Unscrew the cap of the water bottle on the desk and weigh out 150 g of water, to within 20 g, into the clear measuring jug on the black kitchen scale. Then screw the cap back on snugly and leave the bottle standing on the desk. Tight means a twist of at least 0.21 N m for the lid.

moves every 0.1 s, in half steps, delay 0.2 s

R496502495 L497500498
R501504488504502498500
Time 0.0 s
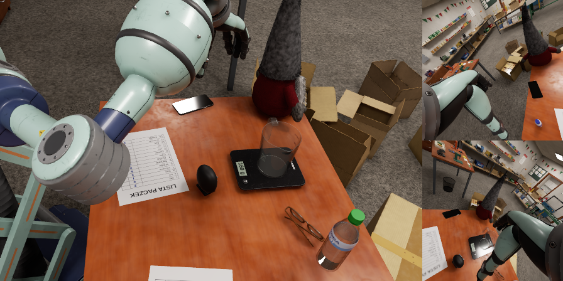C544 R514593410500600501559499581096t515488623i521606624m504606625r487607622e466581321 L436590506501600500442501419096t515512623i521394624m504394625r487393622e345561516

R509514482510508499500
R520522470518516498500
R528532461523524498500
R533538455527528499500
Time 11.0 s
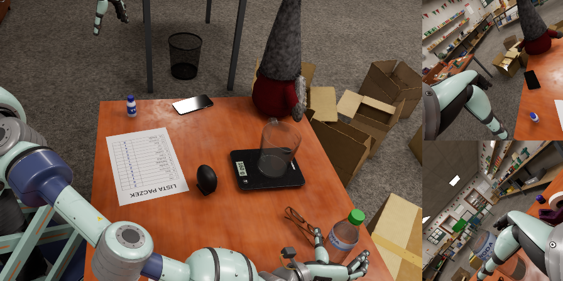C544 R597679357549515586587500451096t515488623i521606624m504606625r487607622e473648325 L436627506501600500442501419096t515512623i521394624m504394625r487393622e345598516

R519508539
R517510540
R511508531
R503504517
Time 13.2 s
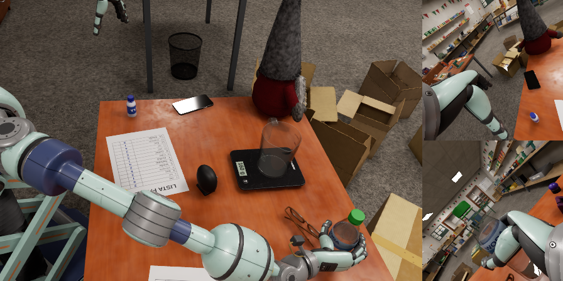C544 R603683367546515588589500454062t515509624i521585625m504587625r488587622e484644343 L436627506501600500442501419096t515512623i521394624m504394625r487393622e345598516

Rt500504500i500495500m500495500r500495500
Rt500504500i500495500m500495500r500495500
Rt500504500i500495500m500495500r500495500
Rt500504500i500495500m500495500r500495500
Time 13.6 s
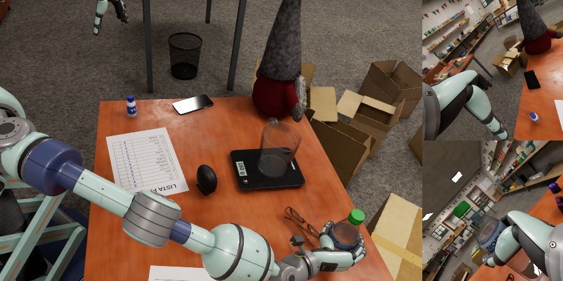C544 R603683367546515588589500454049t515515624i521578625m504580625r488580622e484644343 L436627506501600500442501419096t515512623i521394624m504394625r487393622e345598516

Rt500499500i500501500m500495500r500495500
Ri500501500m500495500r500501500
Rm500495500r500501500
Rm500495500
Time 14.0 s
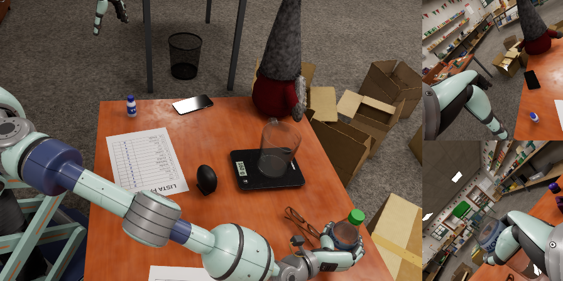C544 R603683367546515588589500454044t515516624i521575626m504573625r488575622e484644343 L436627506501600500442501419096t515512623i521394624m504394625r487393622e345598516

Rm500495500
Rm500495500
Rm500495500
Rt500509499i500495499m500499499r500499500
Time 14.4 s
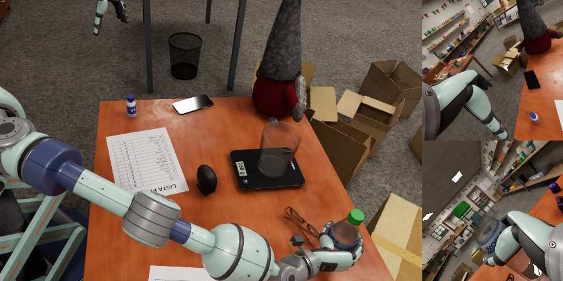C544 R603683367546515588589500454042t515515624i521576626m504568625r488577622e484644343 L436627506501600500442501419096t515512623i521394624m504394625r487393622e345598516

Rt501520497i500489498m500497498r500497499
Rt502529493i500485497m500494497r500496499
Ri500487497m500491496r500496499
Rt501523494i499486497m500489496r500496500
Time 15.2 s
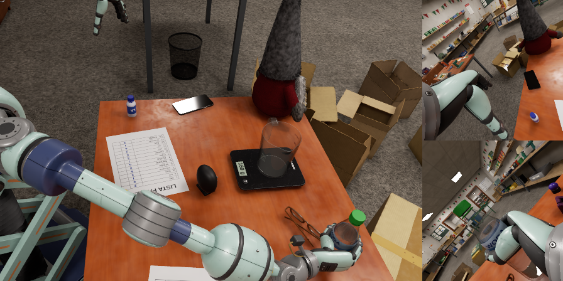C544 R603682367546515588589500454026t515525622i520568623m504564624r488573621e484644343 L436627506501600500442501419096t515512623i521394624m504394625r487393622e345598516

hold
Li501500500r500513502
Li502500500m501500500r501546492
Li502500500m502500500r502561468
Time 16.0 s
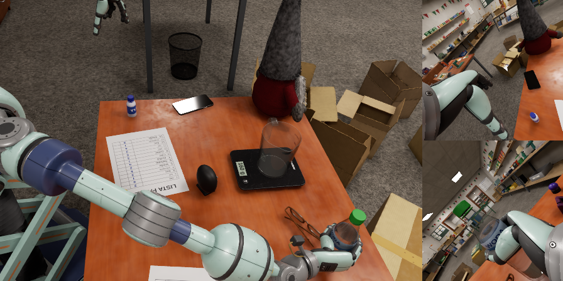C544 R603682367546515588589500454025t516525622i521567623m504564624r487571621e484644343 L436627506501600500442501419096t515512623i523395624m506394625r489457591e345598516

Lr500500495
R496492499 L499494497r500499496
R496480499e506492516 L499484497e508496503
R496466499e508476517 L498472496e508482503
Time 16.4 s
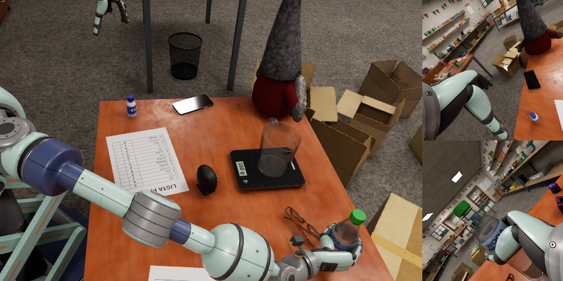C544 R603682367546515588589500454025t516525622i521567623m504563624r487571621e484644343 L436627506501600500442501419096t515512623i523394624m506394625r490461568e345598516

R494452498500500500500e507464514 L495458497e508470503
R491440499e505458511 L494450498e509468501
R492438497e504454508 L496444499e509464501
R494444498e507456514 L497452498e509466501
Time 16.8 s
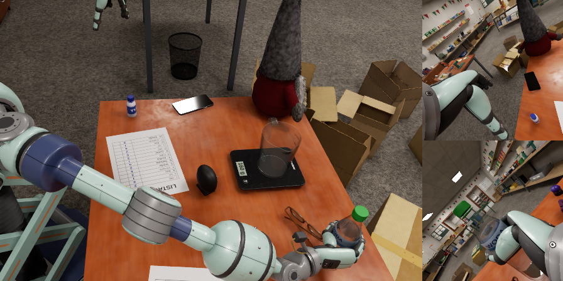C544 R603676368545515588589500454025t515525622i521567623m504563624r487571621e484637341 L436621506501600500442501419096t515512623i523394624m506394625r490460566e345591516

R496452499e509460518 L498458496e509468501
R496452499e509462518 L497458498e509470501
R494454498e508462520 L497460498e509472501
R492456497e510464521 L497462498e509474504
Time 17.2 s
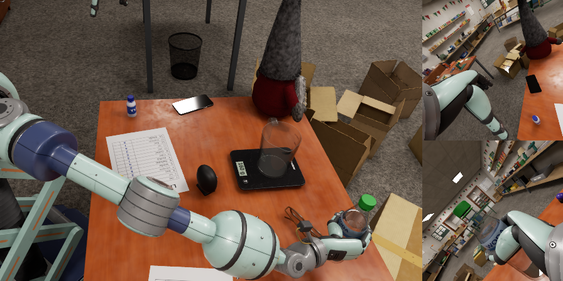C544 R603666368545515588589500454025t515525622i521567623m504563624r487571621e483627341 L436611506501600500442501419096t515512623i523394624m506394625r490460566e345582516

R494452498e510460521 L497458498e509470504
R494450498e509458518 L497454498e508466503
R494450498e510458521 L497456498e508468503
R493452500e510460521 L495458497e509470504
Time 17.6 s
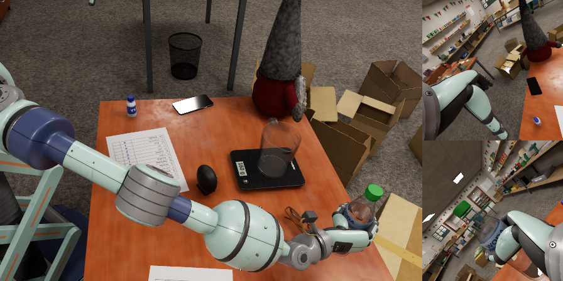C544 R603657367545515588589500454025t515525622i521567623m504563624r487571621e483619340 L436602506501600500442501419096t515512623i523394624m506394625r490460566e345573516

R493448500e510458521 L495454497e511468502
R494452498e512458522 L497456498e508466503
R495460497i500491499r501496499e515464532 L498468496e508472506
R494474498e515478532 L498480496e508486506
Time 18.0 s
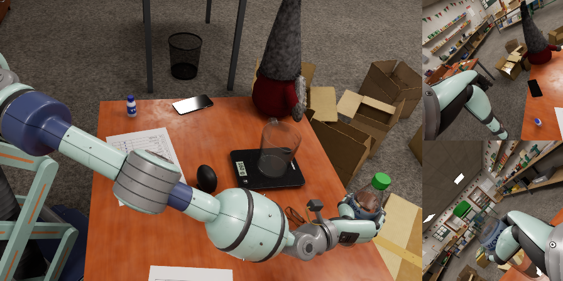C544 R603648368545515588589500454025t515525622i521567623m504563624r487571621e483609340 L436593506501600500442501419096t515512623i523394624m506394625r490460566e345564516

hold
hold
hold
R494492498
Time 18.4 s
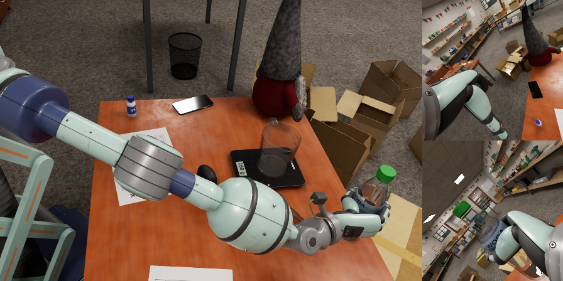C544 R603645367545515588589500454025t515525622i521568624m504563624r488570621e484606342 L436590506501600500442501419096t515512623i523394624m506394625r490460566e345561516

L495496497
R485494504497498501500 L493498496500504500500t500497501i500506501m500503500
R467496517499494502500 L494504494500510500500t500494501i500510501m500507500
R445496533499490502500 L492508490500516500500t500491501i501511501m500509500
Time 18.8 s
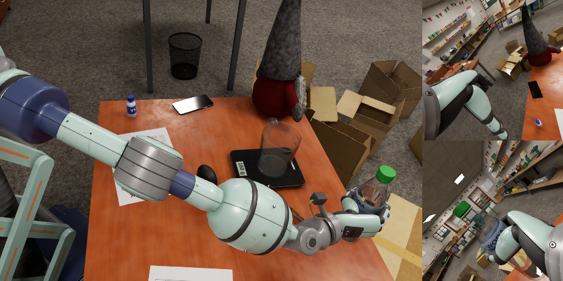C544 R602645368545515588589500454025t515525622i521568624m504563624r488570621e483606341 L436590506501600500442501419096t515512623i523395624m506394625r490460566e345561516

R420492548500484500500 L489510488501524498500t500490500i501510500m500510500
R405488557500480500500e462496446 L488512485501528498500t500490500i500510500m500510500e496524514
R401488559498478499500e470490458 L490514486500530500500t500490500i500504500m500511500
R398494567497478501500e474494466 L492516487498530499500t500494500i500504500m500505500
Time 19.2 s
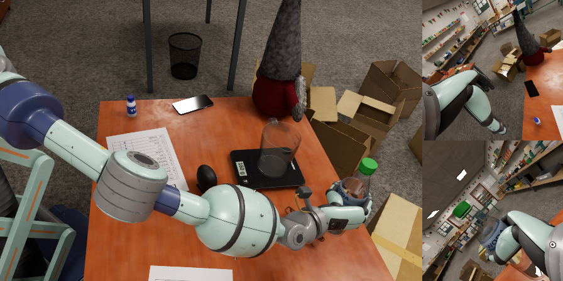C544 R590645376538515591592501462025t514525622i521568624m504563624r488570621e474606326 L435592505501600501431501428079t515501624i524409626m506405625r490460566e342563519

R401494566500478500500e471500471 L492516487498530499500t500499500i500500499m501500500
R404496561500478500500e482504481 L490516486500530500500t500494500i500504500m500502500r500500499
R403496558500478500500e487502487 L489512483500530500500t500499500i500501500m500501500
R402498560500478500500e488504489 L489516483500530500500t500497500i500502500m500502500
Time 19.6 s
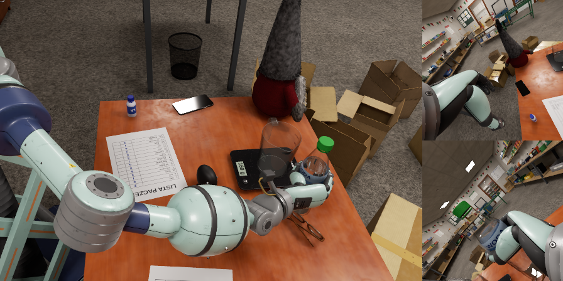C544 R570644389524516596597500475025t514525622i521568624m504563624r488570621e464605316 L434596502501600500417501444066t515494624i524414625m506412625r490460566e339568522

R404494561500478500500e492510494 L490512486500530500500t500501500i500499500m500501500
R404496561499478502500e493508496 L490514486500530500500r500500501
R405498559499480502500e498504499 L490516486498530499500m500501500
R405502559500480500500e503508502 L491518484497530501500
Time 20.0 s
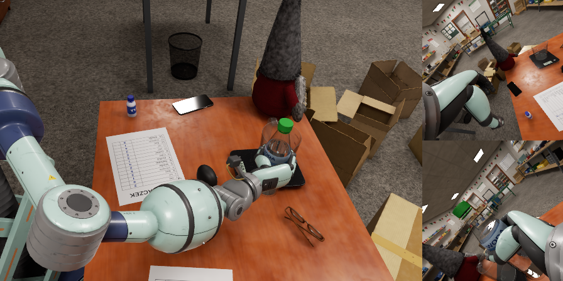C544 R550644402510516598599500490025t514525622i521568624m504563624r488570621e458606311 L432599500501600501407501464062t515491624i524415625m506414625r490460566e336572525

R408498559500478500500e507514507 L490514486500530500500
R408502559500478500500e511516509 L490514486500530500500
R407502556500480500500t504519496r499496499 L491514484500530500500
R405506557500480500500 L491518484500530500500
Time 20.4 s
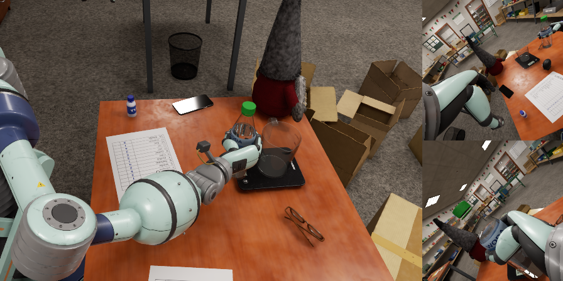C544 R530645415495516599600500505025t514525622i521568624m504563624r488570621e455609309 L431603497501600500401501485062t515492624i524415625m506414625r490460566e334577527

R409504557500480500500e531506523 L491514484500530500500
R408508559499478502500e550482536 L491514484500530500500
R409512557497480501500e564468548 L492514487500528500500
R408514559498480499500e572466555 L490516486500530500500
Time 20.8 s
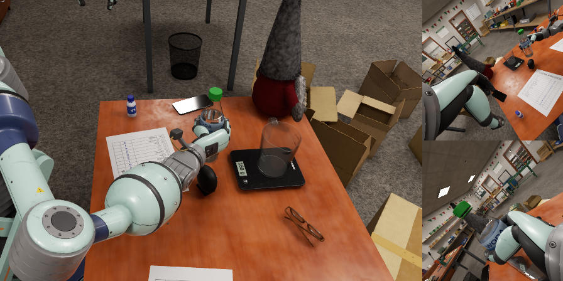C544 R512646427483516597599500517026t516525623i521568624m504563624r487570621e455610309 L430606495501600500400501505062t515492624i524415625m506414625r490460566e333582529

R409518557500480500500e575480567 L490516486500530500500
R412520557500480500500e575488572 L491514484498530499500
R409522557500480500500t501520496r501496499e573500578 L492516483499530502500
R408522559498480499500e570510585 L492516483500530500500
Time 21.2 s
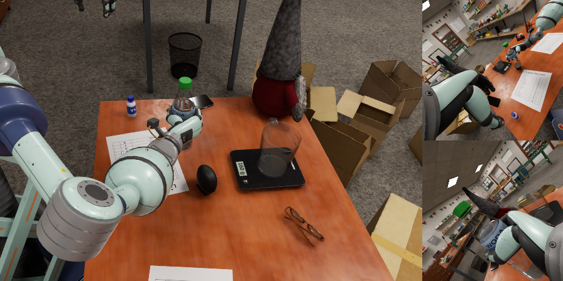C544 R490651441468516593595500533025t516525623i521568624m504563624r487570621e468604319 L428610492501600500404501528063t515492624i524415625m506414625r490460566e333588530

R409524557498480499500 L491514484500530500500
R409522557498480499500 L490514486500530500500
R408522559497480501500 L490516486500530500500
R408520559497480501500 L491516484500528500500
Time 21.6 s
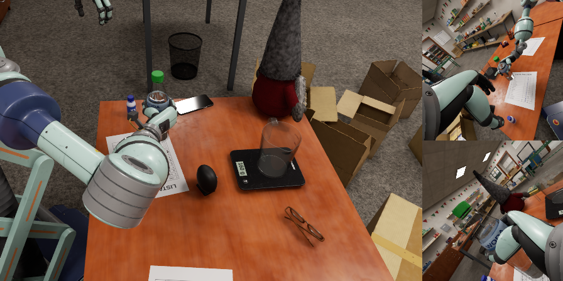C544 R473655452456516589590500544026t515525623i521568624m504563624r487570621e477605330 L427613490501600500412500547063t515492624i524415625m506414625r490460566e334591530

R410516560500480500500 L491514484500528500500
R408512559500480500500 L491514484500530500500
R408510559498480499500e530528621 L491516484500530500500
R405508559498480499500 L491516484500530500500
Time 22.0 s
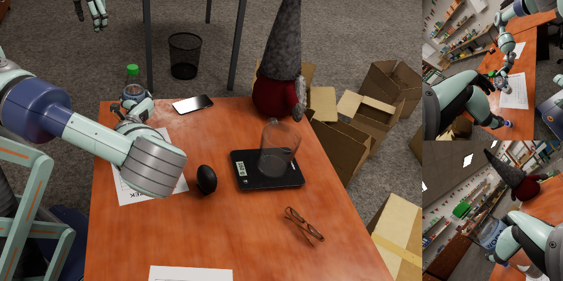C544 R451660467442515580581501558026t515525623i521568624m504563624r488570621e488612354 L425617487501600500425500566063t515492624i524415625m506414625r490460566e337597530

R406504562499480497500 L491516484500530500500
R413502558498482499500 L493514486500528500500
R422502549498484499500 L493512486500524500500
R436502539500486500500e494514588 L492508487500520500500
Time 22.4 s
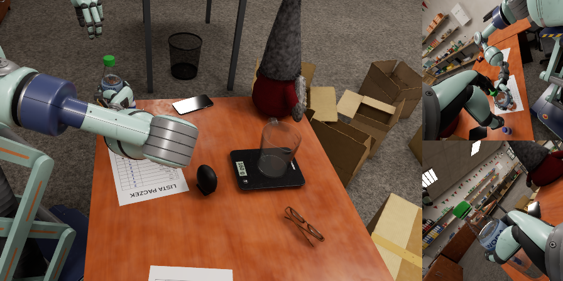C544 R432662480432516571572501569026t515525623i521567624m504563624r488570621e491618376 L424621485501600500442500581063t515492624i524415625m506414625r490460566e340601529

R452500528500490500500e493506572 L494506491500516500500
R471498519499494497500 L496504492502510501500
R484498506
Rt503521495m501492497
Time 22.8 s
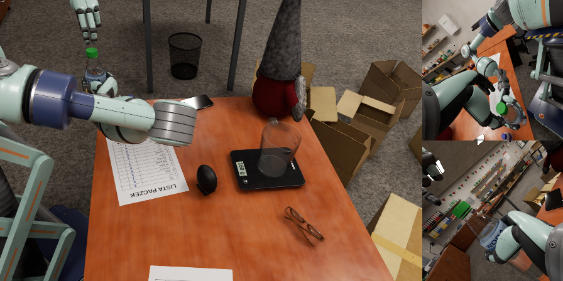C544 R419663488426516565566501575026t515525623i521567624m504563624r488570621e490620390 L423623483501600500453500588063t515492624i524415625m506414625r490460566e342603528

L498498496500500500500
hold
hold
hold
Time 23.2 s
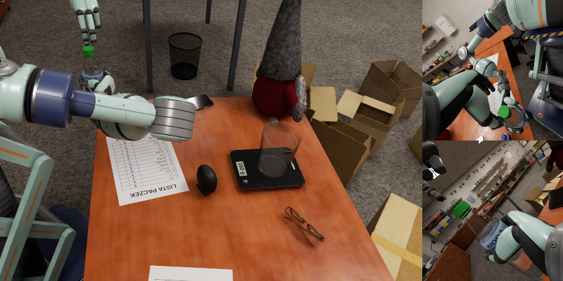C544 R418663488425516564565500576026t515525623i521568624m504563624r488570621e490620390 L423623483500600500454500589063t515492624i524415625m506414625r490460566e342602528

L496496495
hold
hold
hold
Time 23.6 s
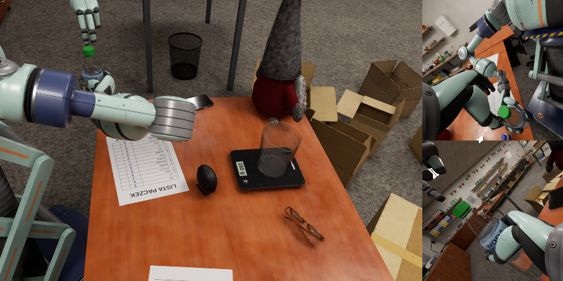C544 R418663488425516564565501576026t515525623i521568624m504563624r488570621e490620390 L423623483500600500454500589063t515492624i524415625m506414625r490460566e342602528

L497498498500526500500t500497500i500503500m500503500
L498498496500554500500t500498500i500501500m500501500e549506480
L499498494500576500500t500490500i500505500m500504499r500500498
L501498496500586500500t500499500i500501500m500501500r500500499e574484465
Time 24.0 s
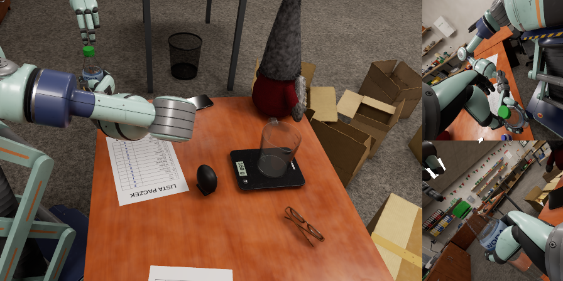C544 R418663488425516564565501576026t515525623i521568624m504563624r488570621e490620390 L423623483500600500465500594060t515491624i524416625m506416625r490460566e346603526

Re499500509 L499500494500594500500t500499500i500501500m500501500e572454461
L498498496500592500500t500489499i499506500m500506500r500500499e567432458
L495496497500586500500t500499500i500502500m500501500r500500501e555432457
L498498496498574499500t500502500m500501500e550442457
